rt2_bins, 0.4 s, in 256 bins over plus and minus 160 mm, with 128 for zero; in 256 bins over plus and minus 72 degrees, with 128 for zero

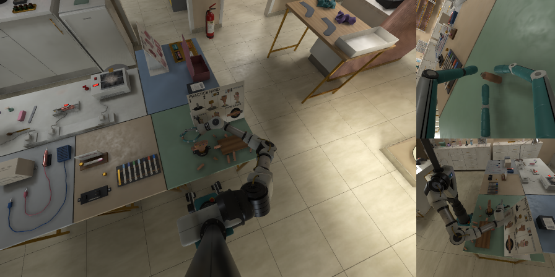R 586 9 41, 14 88 -45, -4 -45 -89, 36, tips 0 -24 200, 22 13 199, -22 12 199. Base. Camera 116 -28 1001, 37 -13 -92, -34 -94 0

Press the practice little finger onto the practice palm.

0 127 128 156 96 123 139 216 128 128 128 127 127 128 130 128 128 128 128 128
